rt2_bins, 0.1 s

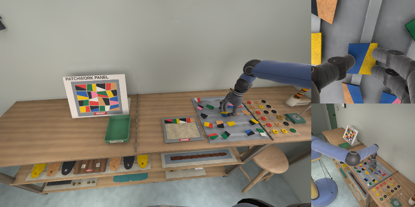R 696 -577 32, 1 1 -100, 99 17 1, 26, tips 0 -24 177, 15 23 178, -15 24 178. Base. Head -5 45. Camera 137 -15 727, 71 -5 -71, -8 -100 -1

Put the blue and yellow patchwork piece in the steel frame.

0 127 130 131 128 128 132 237 128 128 128 128 128 128 128 128 128 128 128 128 128 128
